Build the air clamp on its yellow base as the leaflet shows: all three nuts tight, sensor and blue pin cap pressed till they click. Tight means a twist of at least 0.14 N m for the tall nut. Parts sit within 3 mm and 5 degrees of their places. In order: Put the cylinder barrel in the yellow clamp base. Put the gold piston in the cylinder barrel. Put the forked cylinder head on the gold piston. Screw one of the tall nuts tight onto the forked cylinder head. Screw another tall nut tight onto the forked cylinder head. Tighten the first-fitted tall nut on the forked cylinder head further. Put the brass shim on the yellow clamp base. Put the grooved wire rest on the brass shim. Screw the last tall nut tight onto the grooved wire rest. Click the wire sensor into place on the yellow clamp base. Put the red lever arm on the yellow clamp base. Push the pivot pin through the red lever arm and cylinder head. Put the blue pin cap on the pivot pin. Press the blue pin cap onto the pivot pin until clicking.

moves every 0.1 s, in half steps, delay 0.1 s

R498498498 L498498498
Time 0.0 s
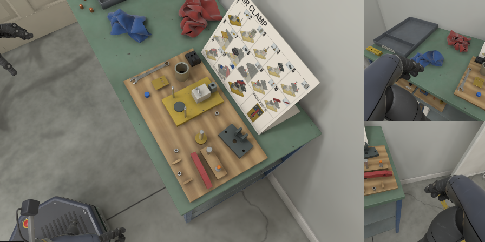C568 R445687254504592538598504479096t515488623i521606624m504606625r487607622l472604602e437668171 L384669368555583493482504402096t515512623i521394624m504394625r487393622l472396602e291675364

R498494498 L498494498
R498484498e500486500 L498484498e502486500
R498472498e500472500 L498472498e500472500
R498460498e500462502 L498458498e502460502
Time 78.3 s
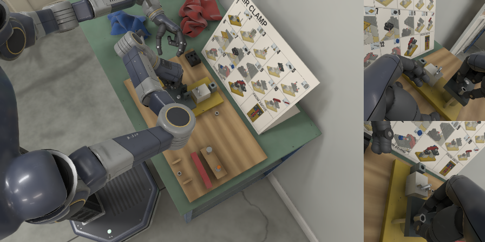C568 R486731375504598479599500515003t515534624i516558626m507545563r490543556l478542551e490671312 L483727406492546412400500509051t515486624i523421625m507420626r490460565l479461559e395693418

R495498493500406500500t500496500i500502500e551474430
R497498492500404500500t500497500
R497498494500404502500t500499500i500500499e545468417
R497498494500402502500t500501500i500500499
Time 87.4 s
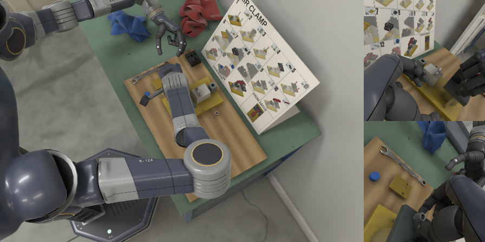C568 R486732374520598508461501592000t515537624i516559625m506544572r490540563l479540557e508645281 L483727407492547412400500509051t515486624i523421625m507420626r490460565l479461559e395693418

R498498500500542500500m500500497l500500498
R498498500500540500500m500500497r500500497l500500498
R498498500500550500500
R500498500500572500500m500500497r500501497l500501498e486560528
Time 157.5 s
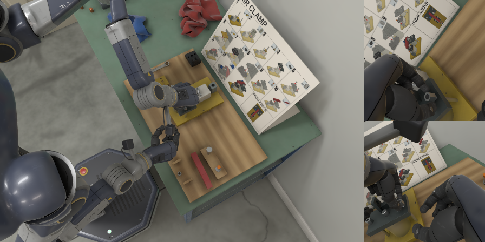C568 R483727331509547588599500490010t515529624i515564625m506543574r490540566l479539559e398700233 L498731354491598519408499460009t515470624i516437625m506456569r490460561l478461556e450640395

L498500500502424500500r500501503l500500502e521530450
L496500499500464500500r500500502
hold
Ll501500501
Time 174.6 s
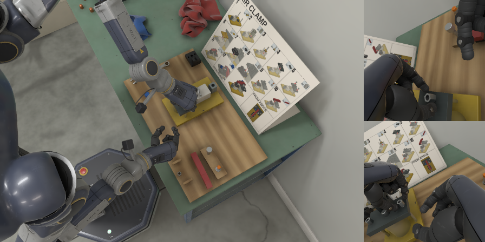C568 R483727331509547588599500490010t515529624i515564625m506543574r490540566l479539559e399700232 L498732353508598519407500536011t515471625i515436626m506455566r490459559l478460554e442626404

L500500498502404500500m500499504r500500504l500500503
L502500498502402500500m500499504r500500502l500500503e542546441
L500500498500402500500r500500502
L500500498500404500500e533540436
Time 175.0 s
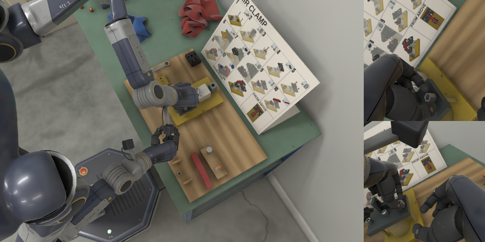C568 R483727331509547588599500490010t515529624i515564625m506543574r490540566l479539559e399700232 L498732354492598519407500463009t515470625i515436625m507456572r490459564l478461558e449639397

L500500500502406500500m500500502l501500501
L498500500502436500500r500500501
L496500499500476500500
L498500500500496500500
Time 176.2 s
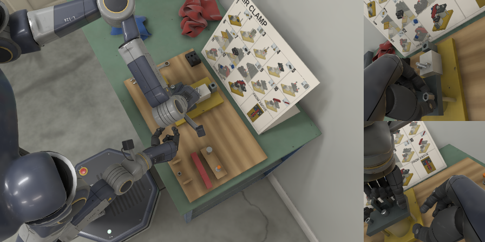C568 R483727331509547588599500490010t515529624i515564625m506543574r490540566l479539559e399700232 L498732353483598514435500424003t515465625i515439625m507456575r490460566l479461559e454647386

L494498499500592500500t501492497i501505498m500500499r500500499e475460555
L492500499498596500500t501485496i502510496m500500497r500500497l500500498
L494500501498598500500t500482494i502515494e459460565
L494498501498598500500m500500497r500500497l501500497
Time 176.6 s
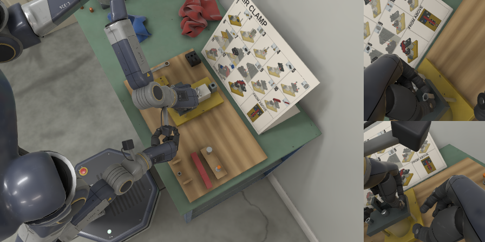C568 R483727331509547588600500490010t515529624i515564625m506543574r490540566l479539559e399700232 L498732353496598521401499485001t516464624i516440625m507456573r490459564l479461558e449639397

L494498503500598500500m500500497r500500497e447482570
L496500503500598500500m500500497l501499497e455470551
L497500504498592498500t500485495m500500497r500500497e484436500
L499498504498584498500
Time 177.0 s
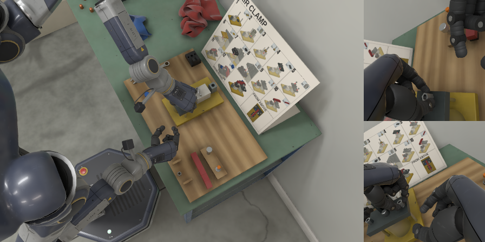C568 R483727332509547588600500490010t515529624i515564625m506543574r490540566l479539559e399700232 L497732353511598519417499556000t516464624i516441625m507456569r490460561l480460555e440632409

L501496504498570500500m500500497r500500497l500500498
L504496503498554500500e510474471
L504496503500544500500
L503498504500542500500i502511496m500500497r500499498l500499498e504508501
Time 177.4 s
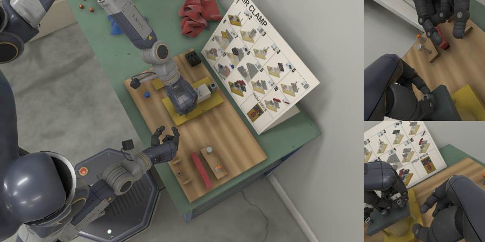C568 R483727331509547588599500490010t515529624i515564625m506543574r490540566l479539559e399700232 L496732353519598510454500589000t517464624i516443624m507456566r490460558l479460553e441620402

L503498504500540500500
L504498503500524500500
Lt498485494i502513495m500499498r499499499l500499499
hold
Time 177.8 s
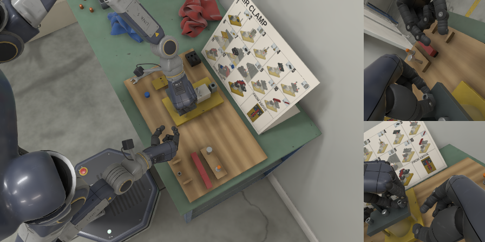C568 R483727332509547588599500490010t515529624i515564625m506543574r490540566l479539559e399700232 L496732353520598505476499597000t517463624i516442625m507456564r491459557l479459551e442621402

hold
L506498501t499492498i501507498
L506498501500488498500t500499500i500501500m500501501r501500500e494506511
L506498499500454498500t501501500i500499500
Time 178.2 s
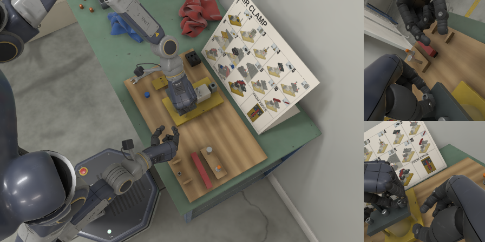C568 R483727331509547588599500490010t515529624i515564625m506543574r490540566l479539559e399700232 L496732353520598506475499597001t516464624i516442625m507455563r490458556l478458551e442621402

L508498497500418498500t501502500i500498500
L508498497500402498500t500502500i500497500
L504498497500402498500e505528507
L501500496500406500500i500499500e508558517
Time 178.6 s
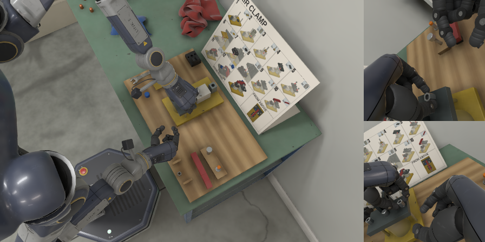C568 R483727331509547588599500490010t515529624i515564625m506543574r490540566l479539559e399700232 L498732353514598516424500566006t518468625i516439625m507456563r491458556l478458551e442620402

L498500500500406502500i500501500e515576510
L500500498500404500500t500499499
L502500498502404500500
L503500496502402500500e542542439
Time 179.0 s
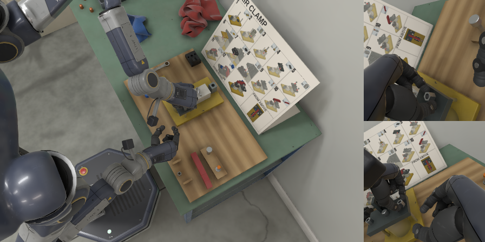C568 R483727332509547588599500490010t515529624i515564625m506543574r490540566l479539559e399701232 L497732354499598521400499498006t517468624i516439625m507456563r491458556l478458551e445634403

L503498496502402500500
L502498498502402498500e533540436
L502500500500406498500t500502500i500499500m500500502r499501502l500501501
L500500500500440500500
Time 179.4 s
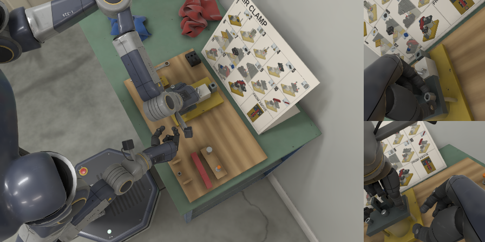C568 R483727331509547588599500490010t515529624i515564625m506543574r490540566l479539559e399700232 L498732354485598515428500431005t517468624i516439625m507456563r491458556l478458551e453643390

Lt500502500l500501501
L498500500500496500500m500500502r500500502l500500501
Lt499500500i499499500m499501505r500501503l500500503
Lt499497500i500502500m499501509r500501508l501502508
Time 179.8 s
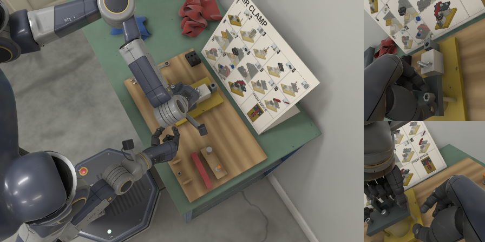C568 R483727331509547588599500490010t515529624i515564625m506543574r490540566l479539559e399700232 L498732354482598512442500419008t516470624i516438625m507456566r490459559l478459552e454647386

L498498500500502500500t499496500i500503500
L498498500500504500500t499496500i500504500
Lt499496500i499499500r500499501l500500501
L498500502500506500500t500498499i500503499e500492502
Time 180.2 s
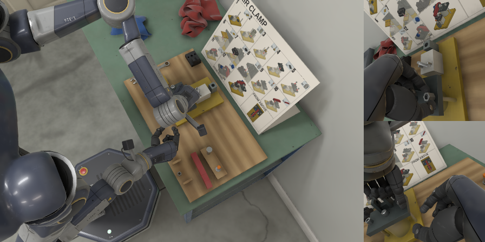C568 R483727331509547588599500490010t515529624i515564625m506543574r490540566l479539559e399700232 L498732353482598513440499420004t515467624i516439626m506457574r490460566l479461560e454647386

L498500500500538500500t501492497i502509497m500500498r500499498l500499498e494478517
L496498499500574498500t502487495i503515495m500500497r500500497l501500497
L494498499500590498500t501486495m500500497l501499497e474466557
L494498501500596500500m500500497r500500497e468462560
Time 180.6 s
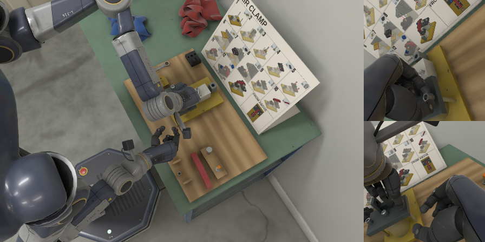C568 R483727331509547588600500490010t515529624i515564625m506543574r490540566l479539559e399700232 L498732353489598518415500448001t516465623i517442625m506457572r490460564l479461557e453643390

L494498501498598500500m500500497r500500497l501500498e459460565
L494500501498598500500t500487496m500500497l500500498
L494500501500598500500m500500497r500500497l500500498e449482568
L494500501498596500500
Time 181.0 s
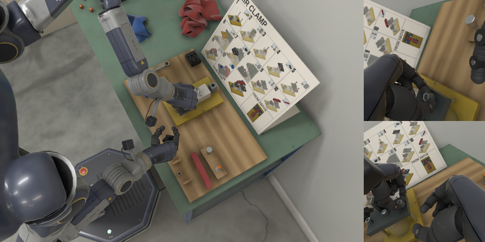C568 R483727331509547588600500490010t515529624i515564625m506543574r490540566l479539559e399701232 L497732353504598522402499521001t516465623i517442625m506456569r490460561l479460555e445635404

L496500501498592500500m500500497r500499497l500499498e481438504
L498500502498586500500
L500498502498572500500i501513495m500500497r500499498l500499498
L502496500498554500500e510470471
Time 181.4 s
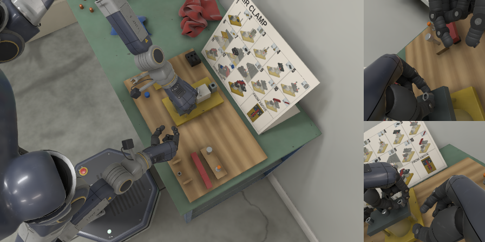C568 R483727332509547588599500490010t515529624i515564625m506543574r490540566l479539559e399700232 L497732353517598514437500578000t516464623i517442625m506456566r490459558l479459553e440624406

L502498502500542500500
L500498502500540500500i502511496m500499498r499499499l500499499e504506499
L500498502500540500500
L500498502500528500500
